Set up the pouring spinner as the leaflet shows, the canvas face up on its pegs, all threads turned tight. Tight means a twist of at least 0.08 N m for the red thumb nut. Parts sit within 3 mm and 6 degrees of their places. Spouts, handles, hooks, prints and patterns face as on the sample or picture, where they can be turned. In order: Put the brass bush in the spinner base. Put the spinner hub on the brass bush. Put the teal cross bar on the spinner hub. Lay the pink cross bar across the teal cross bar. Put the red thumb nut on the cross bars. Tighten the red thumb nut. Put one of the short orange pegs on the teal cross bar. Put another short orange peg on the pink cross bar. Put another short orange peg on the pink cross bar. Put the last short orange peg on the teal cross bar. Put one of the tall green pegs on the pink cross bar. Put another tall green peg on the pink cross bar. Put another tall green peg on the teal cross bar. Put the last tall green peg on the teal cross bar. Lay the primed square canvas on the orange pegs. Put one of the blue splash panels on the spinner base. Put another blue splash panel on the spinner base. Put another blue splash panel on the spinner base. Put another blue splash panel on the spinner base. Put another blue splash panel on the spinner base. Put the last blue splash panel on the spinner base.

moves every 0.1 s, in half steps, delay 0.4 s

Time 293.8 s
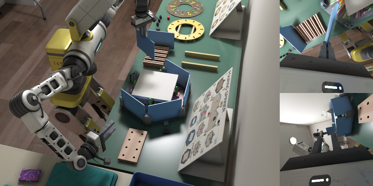C544 R457757470558500581500600500030e386702450 L489751612500600501415500448003e475705682

L463500426497540500500e531460420
L463502426499538502500e532466416
L463508426500538500500e530474412
L465512428500540500500e526482409
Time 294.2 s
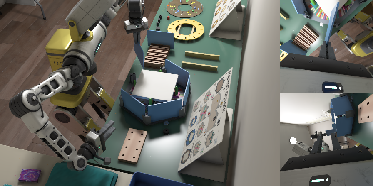C544 R457757470558500581500600500030e386702451 L482750597500600500403500475003e484696668

L467518432499538502500e524490413
L471528440497532500500
L479534459498522499500
L490534480500510500500
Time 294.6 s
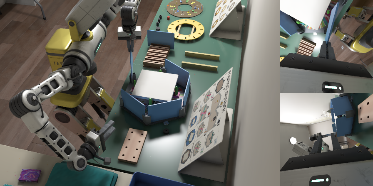C544 R457757470558500581500600500030e386702450 L474751581500600500400500504003e491688650

L499528494
L500516500
L499506502
hold
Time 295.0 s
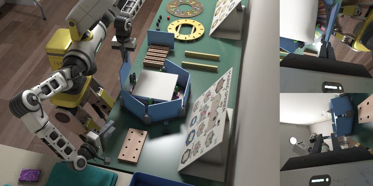C544 R457757470558500581500600500030e386702450 L467756569500600500404500527003e496687633

hold
hold
L500508500498502499500
L500520500
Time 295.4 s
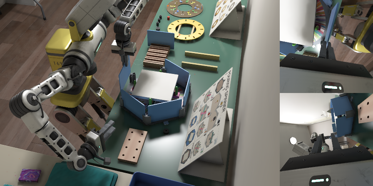C544 R457757470558500581500600500030e386702450 L467761568500600500404500528003e497689631

L502526501
L502526501
L500522500
L500518500
